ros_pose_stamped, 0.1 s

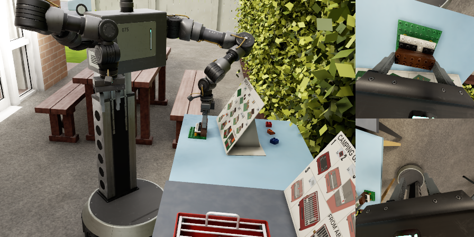R 393 -300 317, 0 0 -100, -28 -96 0, 46. L 318 293 74, 0 0 -100, -68 74 0, 95. Base. Camera 1474 -885 804, -70 60 -40, 64 77 3
right_pose: {position: {x: 0.3932, y: -0.3000, z: 0.3173}, orientation: {x: 0.990, y: -0.141, z: 0.001, w: 0.000}}
right_gripper: {position: 0.0462}
left_pose: {position: {x: 0.3181, y: 0.2934, z: 0.0742}, orientation: {x: -0.364, y: 0.932, z: 0.001, w: 0.000}}
left_gripper: {position: 0.0946}
base: {forward: 0.0000, left: 0.0000, turn_left: 0.000}

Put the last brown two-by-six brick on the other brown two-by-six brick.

right_pose: {position: {x: 0.3938, y: -0.2996, z: 0.3173}, orientation: {x: 0.990, y: -0.141, z: 0.000, w: 0.001}}
left_pose: {position: {x: 0.3183, y: 0.2933, z: 0.0711}, orientation: {x: -0.364, y: 0.932, z: 0.001, w: 0.000}}
left_gripper: {position: 0.1096}
base: {forward: -0.0001, left: 0.0000, turn_left: 0.000}
